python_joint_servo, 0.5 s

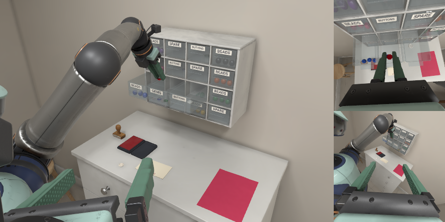R joints 90 50 -16 122 -56 78 7, 259 -99 497, 21 92 -34, 97 -17 15, 80. L joints 139 -12 101 93 61 59 -36, 418 558 356, 40 42 -81, 71 -70 -1, 16. Torso joints 434. Camera 287 -332 696, 15 87 -47, 98 -18 -1
right.servo_j([1.579, 0.881, -0.286, 2.123, -0.975, 1.366, 0.122])
right.gripper.move(0.080)
left.servo_j([2.435, -0.210, 1.769, 1.623, 1.071, 1.031, -0.626])
left.gripper.move(0.016)
torso.move(0.434)

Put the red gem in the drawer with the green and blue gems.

right.servo_j([1.578, 0.881, -0.285, 2.123, -0.974, 1.366, 0.122])
left.servo_j([2.308, -0.080, 1.861, 1.549, 1.186, 0.895, -0.661])
left.gripper.move(0.015)
